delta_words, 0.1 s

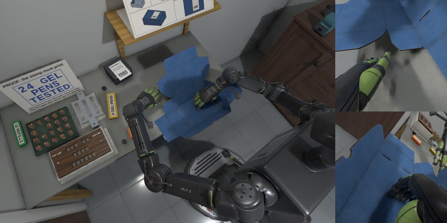R 259 911 451, 0 100 1, -88 0 -47, 59, tips 15 9 124, 21 83 125, 4 84 125, -13 85 122, -28 87 109. L -68 904 433, -21 94 26, -69 4 -72, 28, tips 55 -104 74, 26 -139 102, 4 -154 102, -18 -144 98, -40 -123 85. Base. Camera 1668, 5 91 40, 100 -6 0

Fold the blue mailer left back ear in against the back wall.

R right 2 down 13 tipright 1 open 1t500501500i500501500m500501500r500500500 L right 29 down 7 away 5 tipnear 2 cw 5 tipleft 1 open 1t500500500i500496495m500500500r500500500l500501501 B500500500
